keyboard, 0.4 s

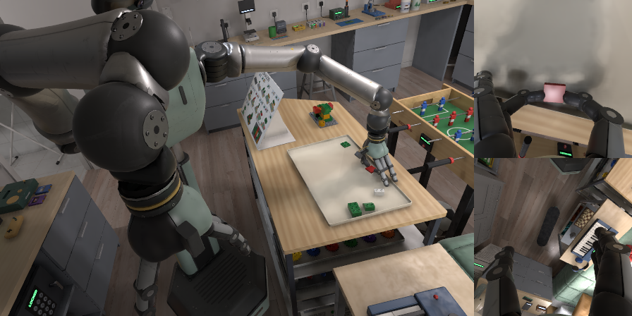R -120 346 215, 0 100 0, 72 0 69, 126, tips 0 -75 145, 23 74 147, 0 74 147, -23 74 147. L 404 825 888, 0 100 -2, -41 2 91, 25, tips 0 24 129, 23 -95 135, 0 -19 130, -23 -92 138. Base. Camera 1631, -11 60 79, 99 17 0

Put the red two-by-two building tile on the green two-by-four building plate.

L> r8 x15 index 0 1 1
